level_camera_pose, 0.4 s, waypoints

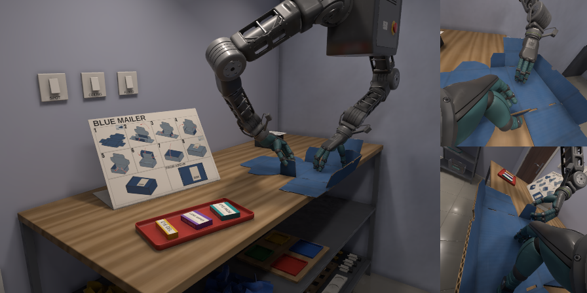R 444 397 1302, -1 100 0, -95 -1 -32, 96, tips 15 -12 123, 21 106 124, 4 105 125, -13 107 122. L 257 358 1248, 37 76 -54, -65 -20 -73, 30, tips 15 -24 124, 21 -69 125, 4 -69 125, -12 -70 122. Base. Camera 1194, -1 23 97, 100 2 0
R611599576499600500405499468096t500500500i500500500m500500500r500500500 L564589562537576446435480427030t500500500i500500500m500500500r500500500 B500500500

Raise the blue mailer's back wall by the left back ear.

R613602576504600502405505469088t500499500i500499500m501484503r500500499 L566589563537576446435480427017t500494500i500507500m500507500r500509500
